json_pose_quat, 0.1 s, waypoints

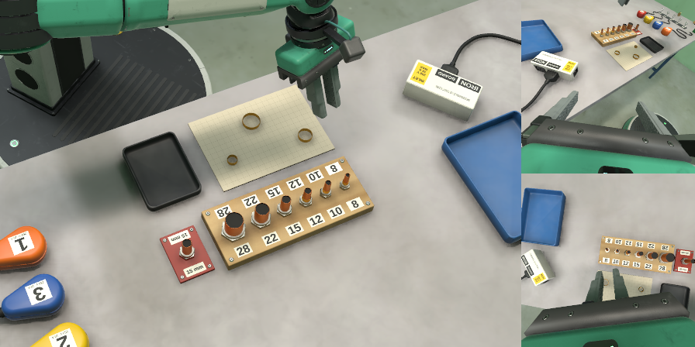R 646 -231 171, 35 -11 -93, -29 -96 0, 18. L 585 99 110, 12 -78 -61, -98 -20 5, 110. Camera 859 -941 1190, -20 47 -86, 87 49 7
{"right": {"position": [0.646, -0.231, 0.171], "rotation": [0.028, 0.972, -0.143, 0.182], "gripper": 0.018}, "left": {"position": [0.585, 0.099, 0.110], "rotation": [0.296, 0.702, -0.561, 0.325], "gripper": 0.110}}

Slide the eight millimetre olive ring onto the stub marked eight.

{"done": true}
